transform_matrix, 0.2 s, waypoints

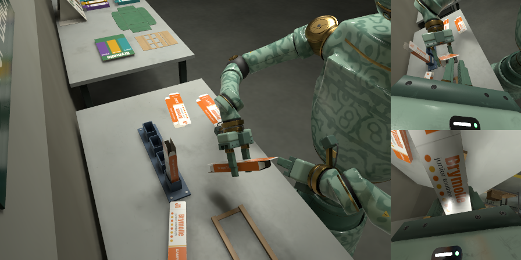R 474 -33 158, 13 71 -70, -89 -22 -39, 53. L 409 61 261, 0 -86 -51, -82 30 -49, 11. Base. Camera 813 419 847, -28 -67 -68, -91 40 -2
right matrix: 0.429 -0.894 0.127 0.474 -0.672 -0.222 0.706 -0.033 -0.604 -0.388 -0.696 0.158; gripper: 0.053
left matrix: -0.578 -0.816 -0.004 0.409 -0.418 0.300 -0.857 0.061 0.701 -0.494 -0.515 0.261; gripper: 0.011
base: 0.000 0.000 0.000

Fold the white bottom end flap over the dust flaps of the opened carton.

right matrix: 0.662 -0.739 0.121 0.494 -0.579 -0.403 0.709 -0.025 -0.475 -0.540 -0.695 0.169; gripper: 0.050
left matrix: -0.797 -0.604 0.013 0.398 -0.339 0.430 -0.837 0.053 0.499 -0.672 -0.547 0.255
